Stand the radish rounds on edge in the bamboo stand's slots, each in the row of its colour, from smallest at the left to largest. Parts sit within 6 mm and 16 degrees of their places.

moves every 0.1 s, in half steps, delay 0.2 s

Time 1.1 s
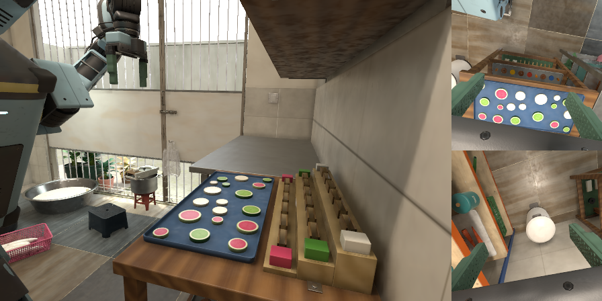C511 R414503252500600500533500594110e339459234 L427489434501600500534500594110e383459492

hold
B500501500
B501503500
B502507501
B503511501
B503515502
B504518502
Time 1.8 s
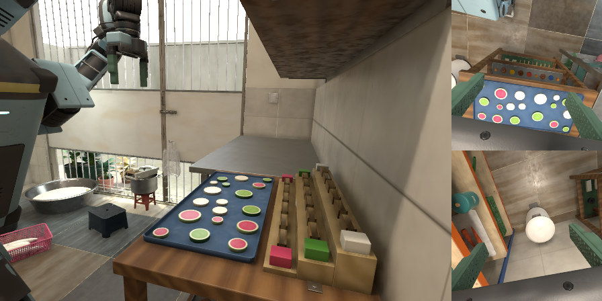C511 R415503253500600500533500594110e341460236 L428489435501600500534500594110e384459495

B505520502
B506523502
B507526503
B508529503
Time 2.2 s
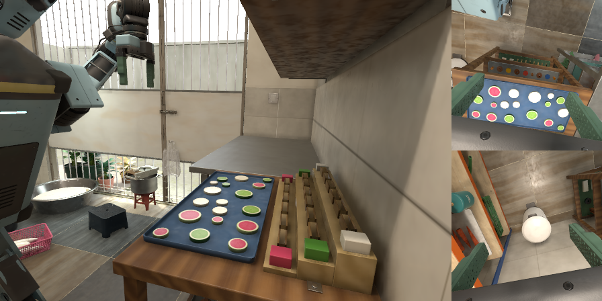C511 R420503261500600500532500595110e347460244 L432489443501600500533500594110e388459502

B508532503
B508534503
B509535504
B509536504
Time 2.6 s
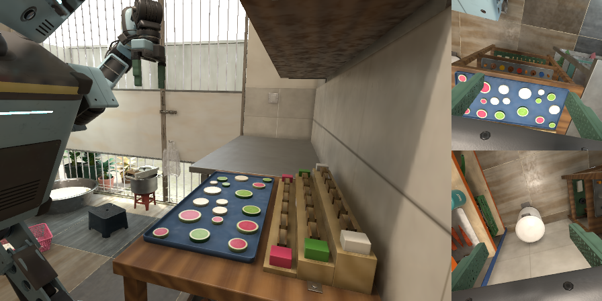C511 R429503272500600500532500595110e356459255 L439489455501600500532500595110e395459514

B509538504
B510539504
B510540504
B510539504
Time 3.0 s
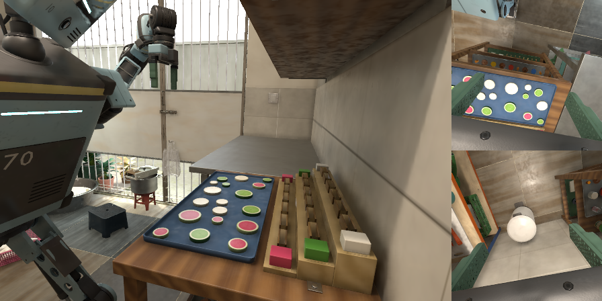C511 R439503287500600500531500595110e366459269 L447489469501600500531500595110e402459529

B510539504
B510540504
B509539504
B509537504
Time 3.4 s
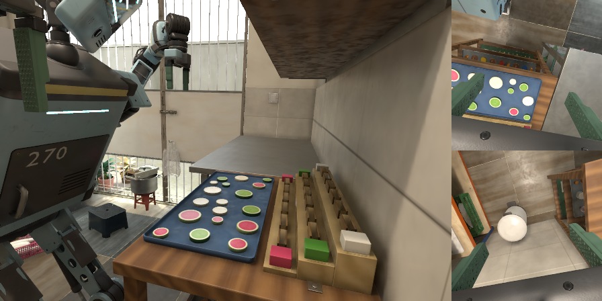C511 R449503303500600500529500596110e377459284 L455489485501600500530500595110e410459544

B509536504
B509535503
B508532503
B508530503
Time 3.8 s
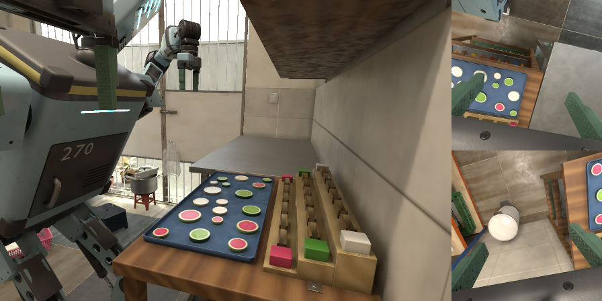C511 R459503318500600500528500596110e387459298 L463489501501600500529500596110e417459558

B507528503
B506526503
B506523503
B505519502
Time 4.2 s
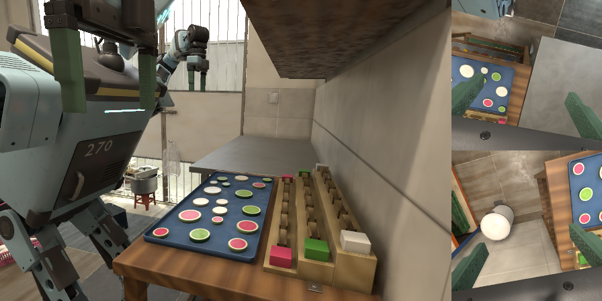C511 R467503330500600500527500596110e394459309 L469489513501600500528500596110e422459569

B504516501
B503512501
B502509501
B501506501
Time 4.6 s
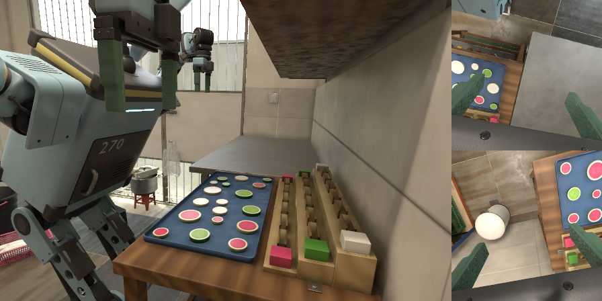C511 R472503338500600500527500596110e399459316 L473489520501600500527500596110e425459576

hold
hold
hold
hold
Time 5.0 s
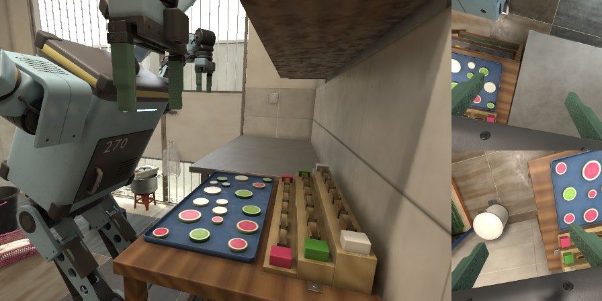C511 R473503340500600500527500596110e400459317 L474489522501600500527500596110e425459577

hold
hold
hold
hold
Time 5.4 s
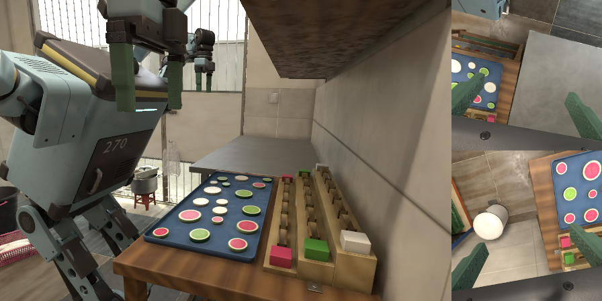C511 R473503340500600500527500596110e400459317 L474489522501600500527500596110e425459577

hold
L502502501499500502500
L502506504495500503500
L502512507491498505500
L504518508489498507500e505528517
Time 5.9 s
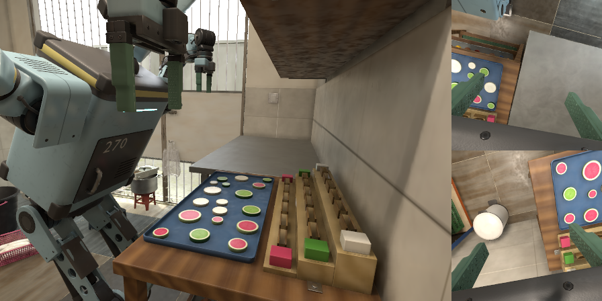C511 R473503339500600500527500596110e400459317 L474490522500600499527502596110e426460578

L505524509487498510500e506532518
L504528508483498512500
L505532507481500513500
L507538503480500515500
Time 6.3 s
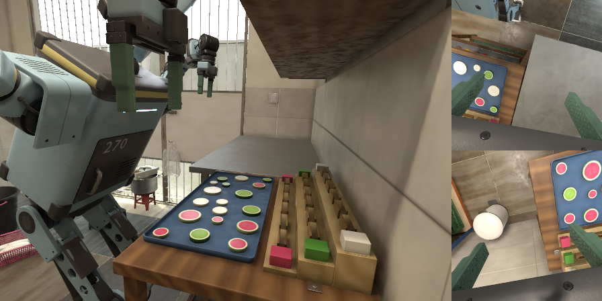C511 R473503339500600500527500596110e400460317 L475494524493599488525514596110e428468582

L508542499479502519500
L508546493478504521500
L507548488478508521500e540564514
L506550479480510522500e550572512
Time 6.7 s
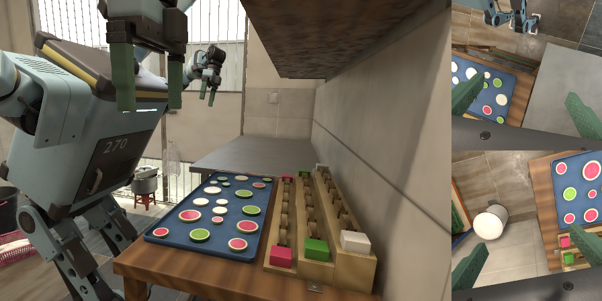C511 R473503340500600500527500596110e400460317 L476503524480594473524532592110e434480587

L507550472481512523500e557572505
L504550467483516525500e561568498
L501548460485518524500e563562492
L500544456487520523500
